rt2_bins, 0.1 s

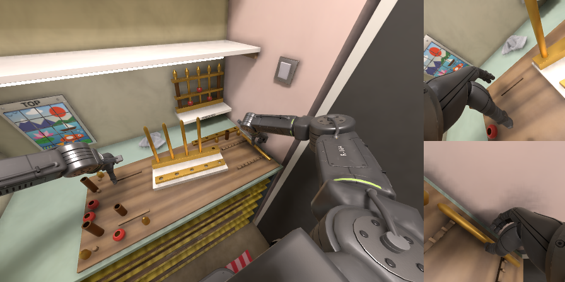R 527 -527 56, 0 0 -100, 1 -100 0, 28, tips 12 19 104, 20 60 105, 6 59 105, -8 34 55, -18 33 50. L 583 139 145, 0 0 -100, -100 0 0, 81, tips 13 11 103, 20 -89 104, 5 -90 105, -8 -34 56, -18 -33 50. Base. Camera 129 -40 590, 66 -34 -67, -46 -89 0

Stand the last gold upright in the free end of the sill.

0 128 129 123 128 128 128 166 128 128 128 128 128 128 128 128 128 128 128 128 128 128 128 128 128 128 128 128 128 0 128 128 128 128 128 128 128 128 128 128 128 128 128 128 128 128 128 128
